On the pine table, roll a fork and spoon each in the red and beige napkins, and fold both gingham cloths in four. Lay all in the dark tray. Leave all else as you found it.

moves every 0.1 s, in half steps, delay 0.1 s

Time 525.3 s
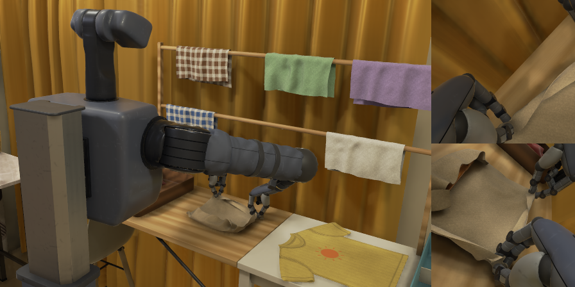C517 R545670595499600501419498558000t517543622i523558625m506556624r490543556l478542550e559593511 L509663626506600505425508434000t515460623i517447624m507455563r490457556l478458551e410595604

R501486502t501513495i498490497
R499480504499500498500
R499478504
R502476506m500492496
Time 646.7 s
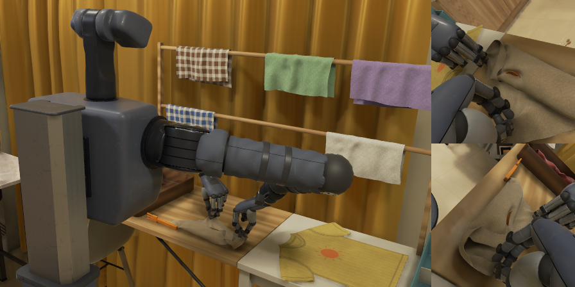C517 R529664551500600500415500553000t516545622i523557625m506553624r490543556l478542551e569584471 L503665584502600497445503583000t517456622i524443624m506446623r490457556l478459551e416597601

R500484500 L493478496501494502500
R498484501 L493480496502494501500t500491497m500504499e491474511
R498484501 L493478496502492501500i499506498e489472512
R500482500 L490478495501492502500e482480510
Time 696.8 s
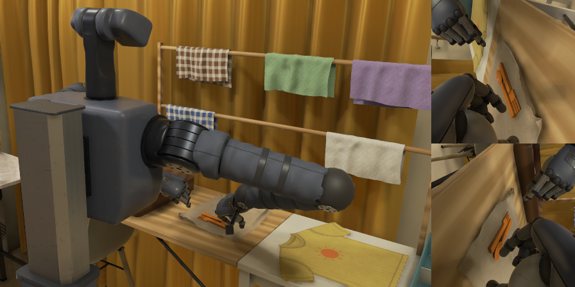C517 R521659556536577553417500556022t515521624i515572625m506544575r490540566l479539559e566588458 L477659591536577553418500557021t515478624i515428625m506457574r490460566l479461560e386570611

R495512497507500496500t500505499i500495499 L497512497505500496500t500498500i500501500m500499500r500501500l500499500
R496510499507500496500t500499500i500501500r500500501l500500501 L499510498507502494500t500495499i500505499r500500499
R495512497507500496500m500500501 L499512496507502494500t501492499i501509499m500500497r500500497l500499498
R495510497507500496500 L499510496507502496500t500501500i500499500m500500501r500500501l500501500
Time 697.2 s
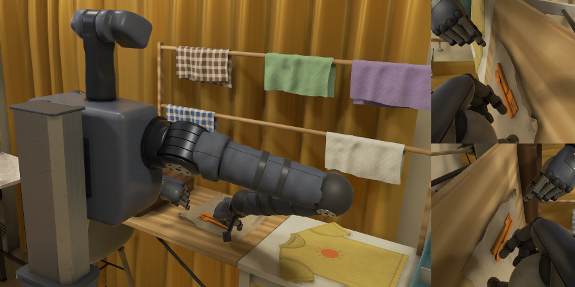C517 R520661556538573557417500556016t516525624i516569625m506543574r490540566l479539559e566591458 L477661590539573556418500557018t515476624i515430625m506456574r490460566l479461559e383577610

R495510497505500496500 L499510496505500496500t500503501m500500501r500500501
R495510497505500496500 L499510496505500496500i499494501l500500501
R495510497505500496500 L499510496505502496500l500500501
R495510497505500496500 L499510496505502496500
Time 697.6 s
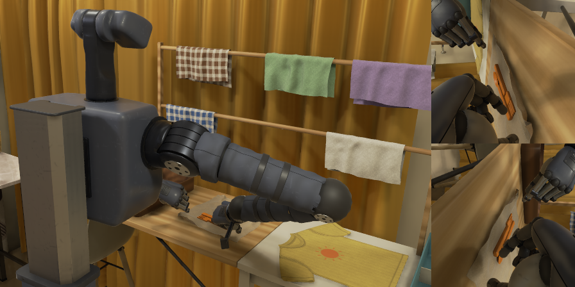C517 R519663556540569560417500556018t515523624i516570625m506543574r490540566l478539560e565594457 L477663589542569559418500558018t515476624i516430625m506456574r490460566l479461559e382582610

R496508499505500496500 L499510496505500496500
R496506499505500496500 L499508498505500496500e491520497
R498506499 L499506498e484520496
R498506499501500498500 L499504498501500498500e484518496
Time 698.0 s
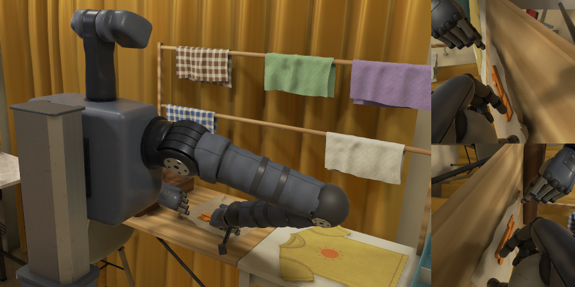C517 R518665555542566563417500556018t515523624i516570625m506543574r490540566l478539560e564597457 L477665589544566562419500558019t515477625i515429625m506456574r490460566l478461560e380587609

Le493514496
R500502500502500499500 L500502500502500499500
hold
hold
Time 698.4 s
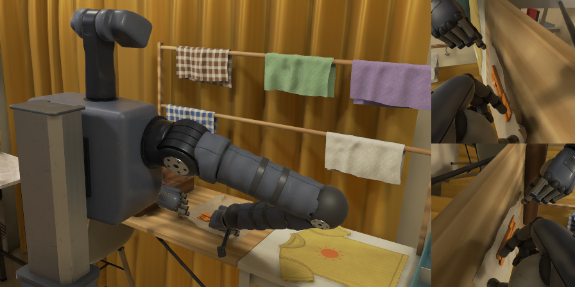C517 R518666555543564563417500556018t515523624i516570625m506543574r490540566l478539560e563598457 L477666589544564562419500558019t515477625i515429625m506456574r490460566l478461560e379590608

hold
R498502501 L505500503
R498504501 L510502505
R500506500 L512502507
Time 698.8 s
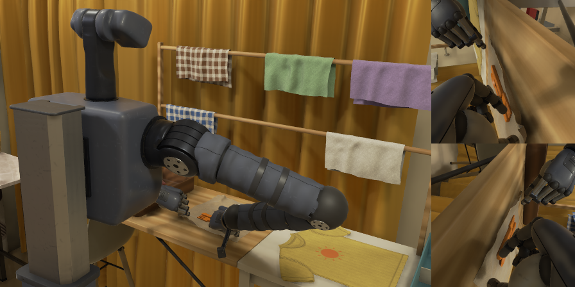C517 R518666555543564564417500556018t515523624i516570625m506543574r490540566l478539560e563598457 L478666589545564562419500558019t515477625i515429625m506456574r490460566l478461560e379590608

R500508500 L510504505
R500508500 L506508505
R500508500 L502510501
R500508500 L500512500
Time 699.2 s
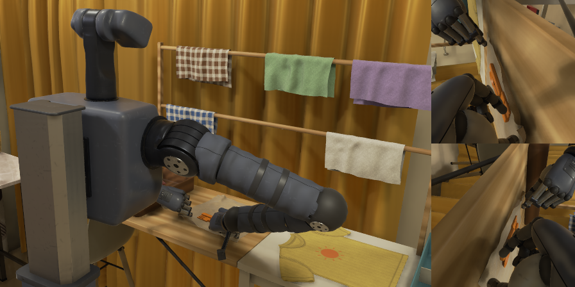C517 R518668555543564564417500556018t515523624i516570625m506543574r490540566l478539560e563599457 L479667590544564562419500558019t515477625i515429625m506456574r490460566l478461560e381590608

R499510498 L499512498
R499508498 L499510496
R500506500 L497508497
R500506500 L494506493
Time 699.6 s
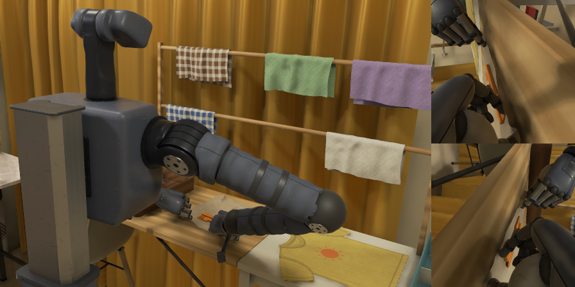C517 R518670555543564564417500556018t515523624i516570625m506543574r490540566l478539560e563600457 L479670590544564562419500558019t515477625i515429625m506456574r490460566l478461560e381593608

R500506500 L493504492
R500504500t500501500 L496504493
R500504500t501508499i501494499m500500498r500500498l501500498 L496504495
Rt501514497i501487497m500500497r500500497
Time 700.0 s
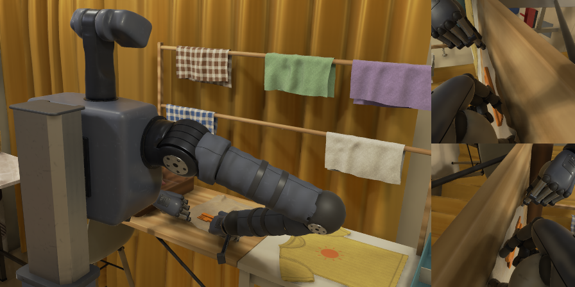C517 R518671555543564564417500556018t515523624i515570625m506543574r490540566l478539560e562601457 L478671588545564562419500558019t514477624i515429625m506456574r490460566l478461560e380594607

Rt502516496i502484496m500500497l501500497 Li500501500
R502504499t501510498i501489498m500500497r500500497l501500497
Rt500502500i500498500m500500497r500500497
Rt500496502i500503502m500500497r500500497l500500498
